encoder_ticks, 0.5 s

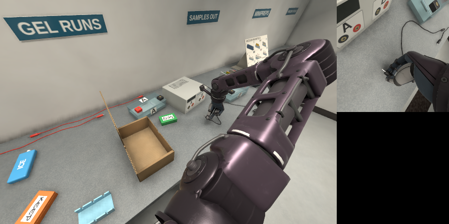R joints 30 120 -74 94 110 -52 76, 188 -577 47, 7 49 -87, -19 -84 -50, 8, tips 13 27 105, 20 47 106, 6 48 105, -9 36 47, -18 35 43. Torso joints 622. Base. Head -55 42. Camera 98 -72 501, 43 -61 -67, -82 -58 0
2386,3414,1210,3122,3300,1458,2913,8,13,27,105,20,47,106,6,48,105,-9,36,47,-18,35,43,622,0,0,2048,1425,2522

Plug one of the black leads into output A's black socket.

2364,3371,1273,3076,3286,1416,2928,0,16,42,100,19,40,103,5,43,102,-9,35,47,-18,34,43,622,0,0,2048,1425,2522
